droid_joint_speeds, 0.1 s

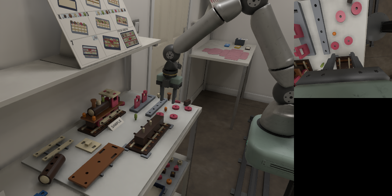R joints -5 27 3 108 -2 45 100, 520 64 115, 0 0 -100, -100 0 0, 48. Torso joints 513. Base. Camera 168 1011 591, 40 -81 -43, -89 -46 4

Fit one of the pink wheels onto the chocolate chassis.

[-0.01, 0.00, 0.00, 0.00, 0.00, 0.00, 0.01, 0.56, 0.000, 0.000, -0.123, 0.00]
